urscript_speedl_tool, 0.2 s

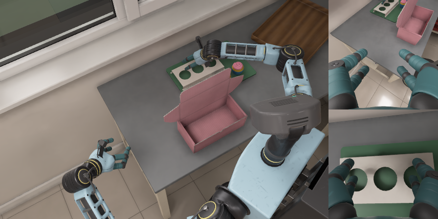R 82 1176 976, -28 85 45, 89 7 44, 103, tips 19 -60 131, 19 60 131, -19 60 131, -19 -60 131. L -229 1005 442, 38 61 69, 88 0 -48, 55, tips 19 36 131, 19 -36 131, -19 -36 131, -19 36 131. Base. Camera 2031, -5 86 51, 100 6 0

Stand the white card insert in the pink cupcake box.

speedl(in_tool([-0.006, -0.001, 0.007, -0.09, 0.09, -0.15]), a=5) # right
rq_move(18) # right
set_thumb([0.000, 0.000, 0.000]) # right
set_index([0.000, 0.000, 0.000]) # right
set_middle([0.000, 0.000, 0.000]) # right
set_ring([0.000, 0.000, 0.000]) # right
speedl(in_tool([-0.021, -0.012, -0.013, -0.02, -0.01, 0.03]), a=5) # left
rq_move(129) # left
set_thumb([0.000, 0.000, 0.000]) # left
set_index([0.000, 0.000, 0.000]) # left
set_middle([0.000, 0.000, 0.000]) # left
set_ring([0.000, 0.000, 0.000]) # left
set_base([0.000, 0.000, 0.00])
